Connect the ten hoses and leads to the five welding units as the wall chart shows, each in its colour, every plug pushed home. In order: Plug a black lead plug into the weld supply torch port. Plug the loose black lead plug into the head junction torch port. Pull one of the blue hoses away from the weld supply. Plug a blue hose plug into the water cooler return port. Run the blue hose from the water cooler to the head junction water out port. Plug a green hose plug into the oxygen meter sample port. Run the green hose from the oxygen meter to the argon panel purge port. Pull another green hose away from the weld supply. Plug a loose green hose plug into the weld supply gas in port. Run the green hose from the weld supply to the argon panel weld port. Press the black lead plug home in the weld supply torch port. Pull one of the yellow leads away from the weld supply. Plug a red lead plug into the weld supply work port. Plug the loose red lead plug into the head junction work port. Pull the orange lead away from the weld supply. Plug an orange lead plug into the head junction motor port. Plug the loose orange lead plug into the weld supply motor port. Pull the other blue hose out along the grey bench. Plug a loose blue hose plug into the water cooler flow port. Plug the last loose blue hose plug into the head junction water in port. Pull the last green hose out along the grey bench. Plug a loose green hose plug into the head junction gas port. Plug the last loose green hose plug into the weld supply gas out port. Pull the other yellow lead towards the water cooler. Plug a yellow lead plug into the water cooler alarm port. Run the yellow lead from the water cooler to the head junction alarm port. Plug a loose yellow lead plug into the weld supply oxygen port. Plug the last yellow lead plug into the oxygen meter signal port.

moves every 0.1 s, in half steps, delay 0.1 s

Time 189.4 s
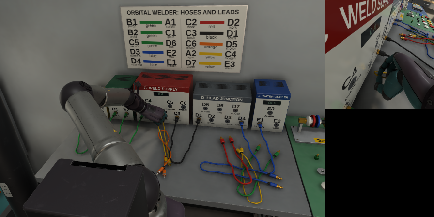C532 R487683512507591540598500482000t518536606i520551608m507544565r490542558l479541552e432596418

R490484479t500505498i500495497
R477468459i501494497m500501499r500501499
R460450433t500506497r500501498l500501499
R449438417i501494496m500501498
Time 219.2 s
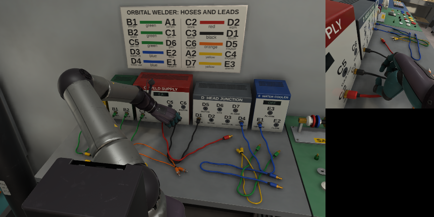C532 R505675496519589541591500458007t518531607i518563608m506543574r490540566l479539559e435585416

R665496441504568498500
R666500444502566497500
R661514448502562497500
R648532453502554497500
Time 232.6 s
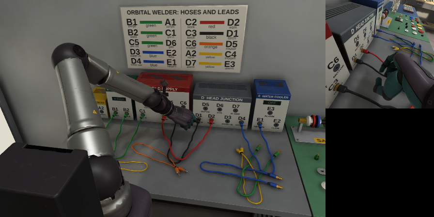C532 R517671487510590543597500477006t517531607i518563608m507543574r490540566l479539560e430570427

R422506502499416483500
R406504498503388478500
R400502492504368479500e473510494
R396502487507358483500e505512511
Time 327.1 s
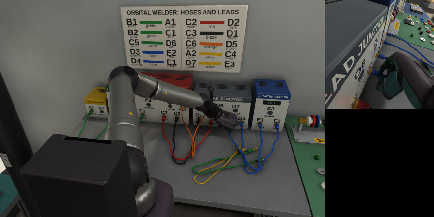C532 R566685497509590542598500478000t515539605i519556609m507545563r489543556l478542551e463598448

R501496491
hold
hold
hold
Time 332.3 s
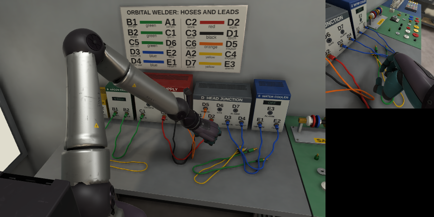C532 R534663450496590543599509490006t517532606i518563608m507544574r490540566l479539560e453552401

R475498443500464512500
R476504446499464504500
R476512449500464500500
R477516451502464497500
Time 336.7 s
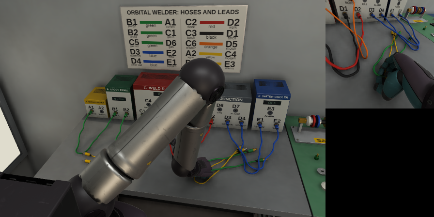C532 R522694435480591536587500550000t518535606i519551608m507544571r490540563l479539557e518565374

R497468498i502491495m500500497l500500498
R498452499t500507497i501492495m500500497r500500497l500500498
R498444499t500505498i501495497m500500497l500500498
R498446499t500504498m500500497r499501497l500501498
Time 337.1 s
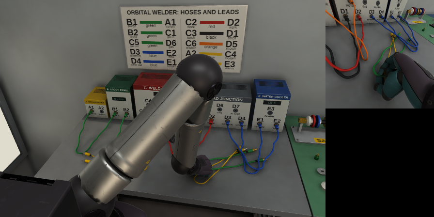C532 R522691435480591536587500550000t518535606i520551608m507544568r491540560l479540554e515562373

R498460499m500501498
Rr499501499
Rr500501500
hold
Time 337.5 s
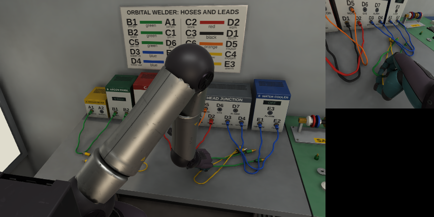C532 R522684435480591536587500550000t518535606i519551608m507545565r490541558l479541552e511556370

hold
R473498497t500505498i501494497
R446498495t500506497i502493496r500501499
R415500495m500500499l500501499
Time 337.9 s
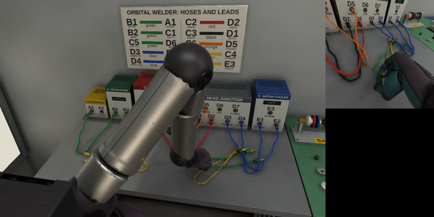C532 R520683435479591536587500550000t518535606i519551608m507545564r490542558l479541552e510555370

R400500492r500501498
R400500492i497494496
R413494493t499507497m500500499l500500499
R447476497
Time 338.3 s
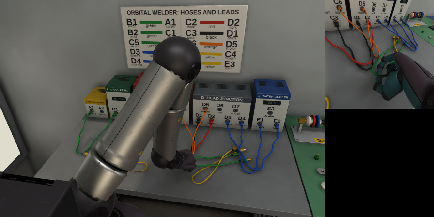C532 R505684434480591536587500550000t518535606i521551608m507545564r490543556l478542551e505554376

R482450502
R513416509
R532390514
R543372519
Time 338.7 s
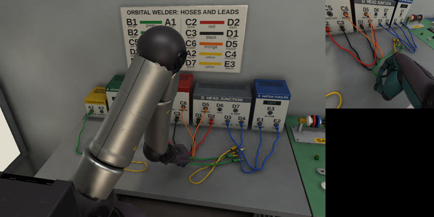C532 R502675435480591536587500550000t518535606i519551609m507545563r490543556l478542551e498548375

R549364520
R552362522
R557364523
R558368524500498500500
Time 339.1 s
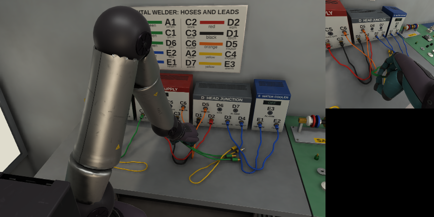C532 R510654438480591536587500550000t518535606i519551609m507545563r490543556l478542551e482535361

R560376525
R560388525
R560400525
R560408525
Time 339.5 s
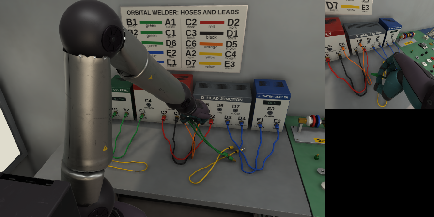C532 R520635443479591535586500550000t518535606i519551609m507545563r490543556l478542551e471531353

R558414524
R558416524
R555418522
R549416520
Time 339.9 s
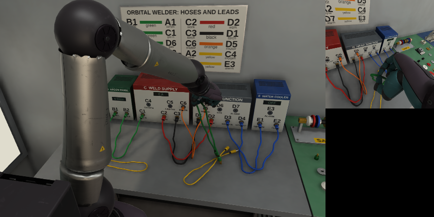C532 R529621447479591535586500550000t518535606i519551609m507545563r490543556l478542551e469531353

R541414515
R528412511
R518416505
R509424501
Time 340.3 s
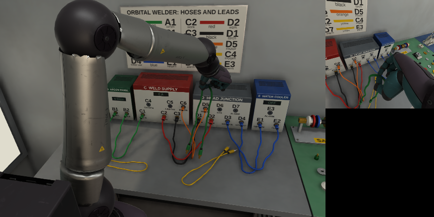C532 R535608450479591535586500550000t518535606i519551609m507545563r490543556l478542551e469531353

R503434499
R501454498
hold
hold
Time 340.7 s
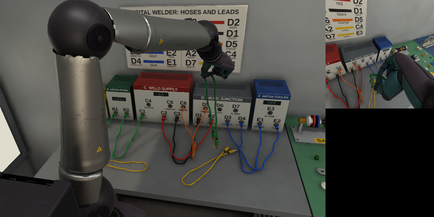C532 R536598450479591535586500550000t518535606i519551609m507545563r490543556l478542551e467530351

hold
hold
hold
hold
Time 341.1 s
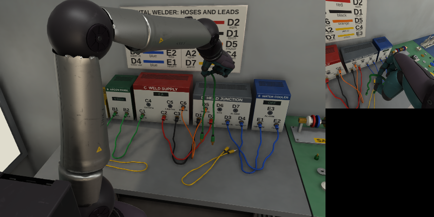C532 R536597450479591535586500550000t518535606i519551609m507545563r490543556l478542551e467530351

hold
R493498503500482500500
R486498510500464500500
R476498518500448500500
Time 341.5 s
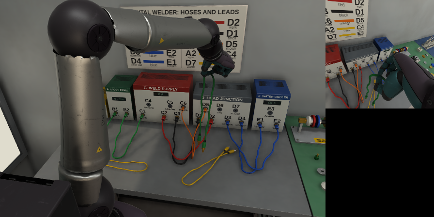C532 R536597450478591534584500554000t518535606i519551609m507545563r490543556l478542551e467530351

R466498526500440500500e535508516
R454498534500438500500
R441498543502436501500
R429498549502436501500
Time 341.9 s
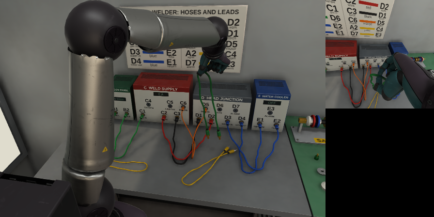C532 R530598455468592525563501578000t518535606i519551609m507545563r490543556l478542551e473532353

R421498556502434501500
R406498563502434501500
R395498570502434501500
R389498575502434501500
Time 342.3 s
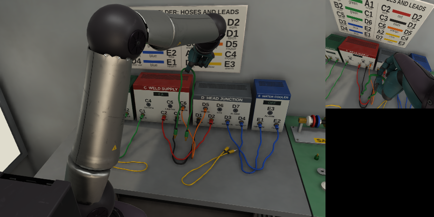C532 R516598464461591512531501595000t518535606i519551609m507545563r490543556l478542551e480534358

R385498577500436500500
R384498579500438500500
R386498579500444500500
R392498573502460501500
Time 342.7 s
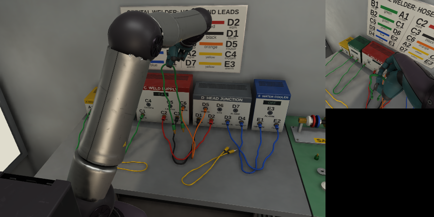C532 R498598476459591498496501600000t518535606i519551609m507545563r490543556l478542551e486539368

R401498567
R414498558
R423498552
R437498545
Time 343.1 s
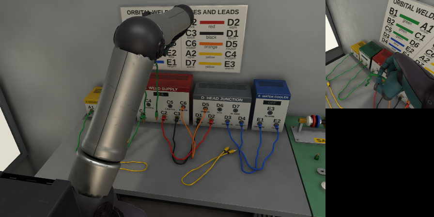C532 R482598487460591492482501598000t518535606i519551609m507545563r490543556l478542551e487544378

R449502538
R461520530
R471542522
R483564511
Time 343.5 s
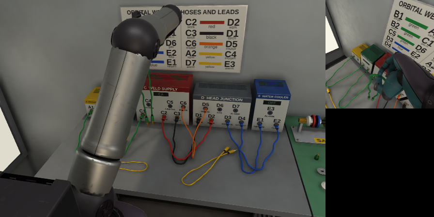C532 R474599493460591493482500598000t518535606i519551609m507545563r490543556l478542551e484546383

R493578500
R499584490
R502586482
R506586468
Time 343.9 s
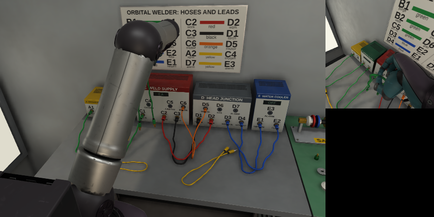C532 R473612494460591493482500598000t518535606i519551609m507545563r490543556l478542551e486547385

R509586453
R513580432
R518574411
R520568396
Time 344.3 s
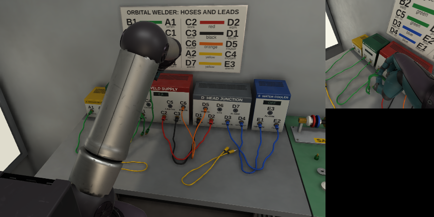C532 R474625486460591493482500598000t518535606i519551609m507545563r490543556l478542551e489547383

R523566388
R524568384
R524572384
R523580381
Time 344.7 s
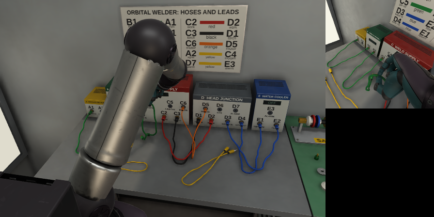C532 R478636469460591493483500598000t518535606i519551609m507545563r490543556l478542551e492544373

R523584381
R523588381
R523588381
R522590386
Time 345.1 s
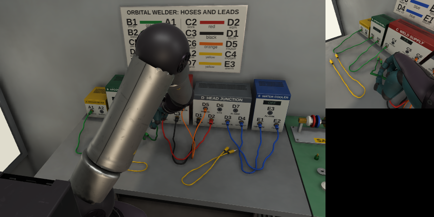C532 R482650450460591493483500598000t518535606i519551609m507545563r490543556l478542551e498544364

R522594390
R520598401
R519600409
R516602417
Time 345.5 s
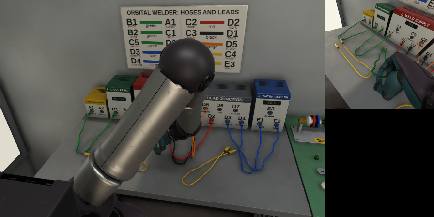C532 R486666433459591493483500598000t518535606i519551609m507545563r490543556l478542551e509549357

R514604423
R512602431t500507497
R510596442
R506584458
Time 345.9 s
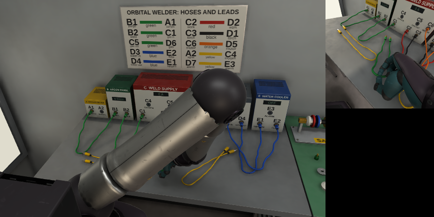C532 R489682421459591493482500598000t518535606i519551609m507545563r490543556l478542551e522562351

R503568473
R502544487
hold
hold
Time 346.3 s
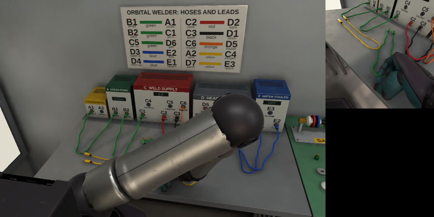C532 R489693417459591493482500598000t518535606i519551609m507545563r490543556l478542551e530573348

R498502499
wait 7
Rt500505498i501495496m500500501r500500501l500500501
Rt500501499i500503498m500498503r500498503l500500503
Rt500495501i499511499m499500506r500499505l501498506
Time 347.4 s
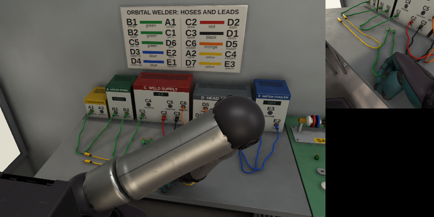C532 R489693417460591493482500598000t518535606i519551609m507545563r490543556l478542551e531574348

Rt499493501i498513500m499499506r500499505l501498507
Ri498511500r500499504
Ri499505500m500500502r500500502l501499503
Rm500500505r500500502l500500501
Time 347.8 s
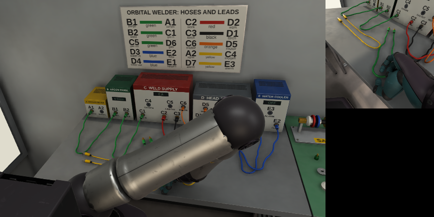C532 R489693417460591493482500598010t517529607i518564608m506543570r490541562l479539558e531574348

Rr500500502l500500501
R500490500m500500502r500500502
R500472500m500500501
R497446501r500499501
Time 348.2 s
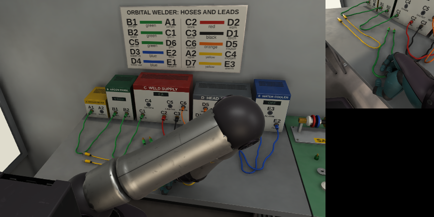C532 R489693417460591493482500598011t517528607i517566608m506543574r490541565l478539560e531574348

R497424501r500499501
R498416499e437414497
R497424498
R498444499
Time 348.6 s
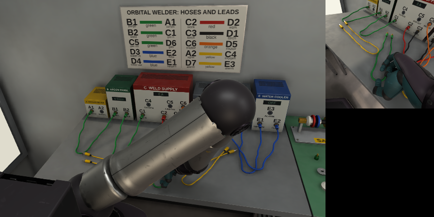C532 R489683417460591493482500598011t517528607i517566608m506543574r490540566l478539560e524564347

R498466499
hold
hold
hold
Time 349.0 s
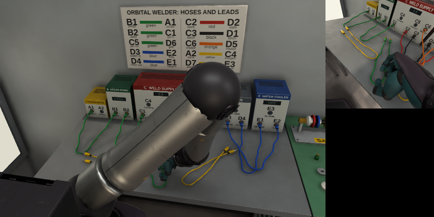C532 R489676417460591493482500598011t517528607i517566608m506543574r490540566l478539560e518556347

hold
R493474503494510498500t500504499i500496500
R488448511485522497500t501503498i501497499m500501499l500500499
R480430537472538499500t500503500i500497500m500501500l501500500
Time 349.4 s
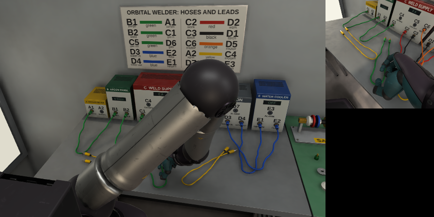C532 R489674418460591492485502599009t517530606i518564608m506543574r490540566l478539560e517555347

R475426567462552499500t501503499i501496499m500500499r500500499l501500499
R476442594460562503500t500499500i500499500m500500501r499500500l501500500
R480462614462568504500
R487480625470576506500t500499501r500500501l500500501
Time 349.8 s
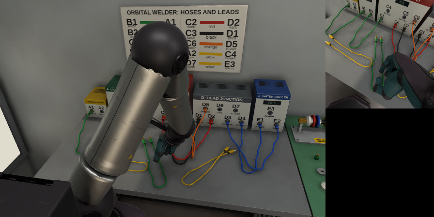C532 R486664428456589486512522597006t518532606i518562607m506543574r490540566l479539559e498542358

R489490634480582506500t500501501
R488494635492586502500
R486496634502586497500
R487504623512580489500
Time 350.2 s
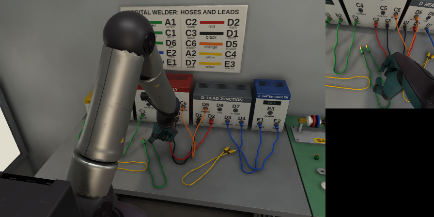C532 R484663449450586496552533579006t518532607i518562607m506543574r490540566l479539560e482540374

R486514606518568483500
R487522592519560479500
R487544575519556474500
R485576559519558467500
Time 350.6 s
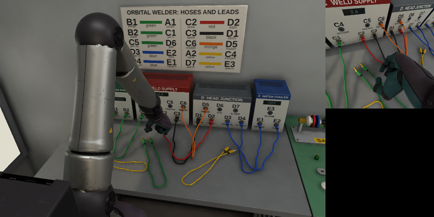C532 R482665468460589521580523556006t518532607i518562607m506543574r490540566l479539560e465543388

R485596538519554464500e307612601
R490592519515542469500e343610579
R497570505510528478500
R501544496
